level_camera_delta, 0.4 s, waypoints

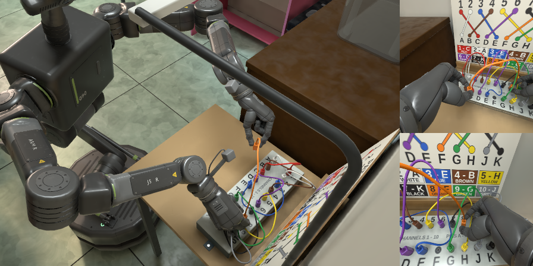R 118 828 363, 48 85 21, 41 0 -91, 8, tips 15 31 124, 15 63 125, 6 43 73, -10 40 62, -22 40 56. L 159 731 542, -10 85 -51, -98 0 19, 0, tips 17 -36 124, 16 -59 126, 7 -45 63, -10 -43 56, -22 -41 51. Base. Camera 900, 0 79 62, 100 0 0

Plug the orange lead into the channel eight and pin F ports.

R484455511500499500501t500500500i500500500m500500503r500500507l501500502 L501501499500500500499t500493498i502510497m500500500r500500500l500500501 B500500500
